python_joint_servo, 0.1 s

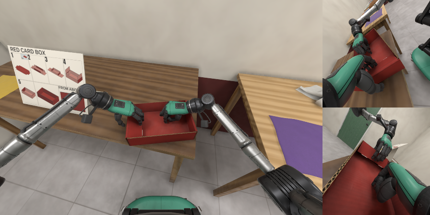R joints 31 23 -30 86 88 -68 -70, 477 -17 815, 3 43 -90, 6 90 43, 0, tips 21 44 81, 19 40 121, 6 44 74, -10 40 67, -23 38 59. L joints 35 47 -36 104 85 -73 -51, 441 139 845, 0 -6 -100, -11 99 -6, 62, tips 16 -14 124, 21 -90 125, 4 -92 125, -12 -88 121, -27 -90 109. Torso joints 255. Base. Head 0 42. Camera 129 0 1306, 66 0 -75, 0 -100 0
right.servo_j([0.535, 0.408, -0.525, 1.494, 1.538, -1.181, -1.217])
right.gripper.move(0.000)
right.move_thumb(0.021, 0.044, 0.081)
right.move_index(0.019, 0.040, 0.121)
right.move_middle(0.006, 0.044, 0.074)
right.move_ring(-0.010, 0.040, 0.067)
right.move_little(-0.023, 0.038, 0.059)
left.servo_j([0.609, 0.821, -0.626, 1.813, 1.491, -1.266, -0.896])
left.gripper.move(0.062)
left.move_thumb(0.016, -0.014, 0.124)
left.move_index(0.021, -0.090, 0.125)
left.move_middle(0.004, -0.092, 0.125)
left.move_ring(-0.012, -0.088, 0.121)
left.move_little(-0.027, -0.090, 0.109)
torso.move(0.255)
base.move(0.000, 0.000, 0.000)
head.move(-0.001, 0.734)

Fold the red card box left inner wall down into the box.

right.servo_j([0.535, 0.401, -0.529, 1.471, 1.533, -1.177, -1.235])
right.move_index(0.018, 0.040, 0.121)
right.move_ring(-0.010, 0.040, 0.066)
left.servo_j([0.631, 0.810, -0.651, 1.804, 1.456, -1.287, -0.873])
left.gripper.move(0.054)
left.move_thumb(0.016, -0.018, 0.124)
left.move_index(0.021, -0.084, 0.125)
left.move_middle(0.004, -0.088, 0.125)
left.move_ring(-0.012, -0.084, 0.121)
left.move_little(-0.027, -0.085, 0.109)
head.move(-0.003, 0.734)
